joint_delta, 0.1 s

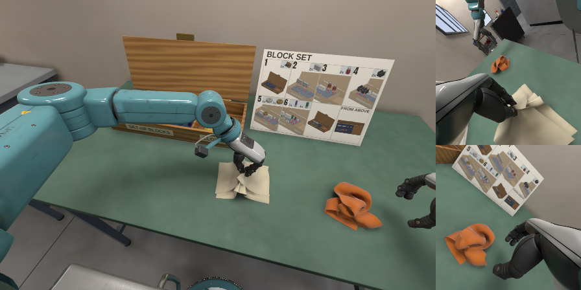R joints 85 96 -85 140 -128 65 -116, 388 -371 114, 0 0 -100, 98 -17 0, 56, tips 15 11 124, 21 82 126, 4 82 125. L joints 89 28 -93 101 95 -49 -22, 437 -7 71, 0 -1 -100, 0 100 -1, 0, tips 14 -36 125, 21 -50 125, 2 -48 124. Torso joints 298. Base. Head 12 48. Camera 149 17 492, 66 14 -74, 21 -98 0

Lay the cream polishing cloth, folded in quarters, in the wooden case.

R500500500500500500500501t500500500i500500500m500500500 L524502512507521481507500t506462480i497523487m503509495
